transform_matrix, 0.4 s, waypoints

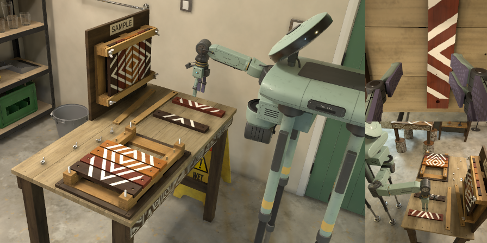R 659 -315 116, 3 1 -100, 1 -100 -1, 64. Base. Camera -100 1442 1006, 37 -79 -49, -88 -46 7
matrix: 1.000 0.006 0.029 0.659 0.006 -1.000 0.005 -0.315 0.029 -0.005 -1.000 0.116; gripper: 0.064
base: 0.000 0.000 0.000

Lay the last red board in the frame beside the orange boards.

matrix: 1.000 0.006 0.002 0.660 0.006 -1.000 -0.001 -0.345 0.002 0.001 -1.000 0.115
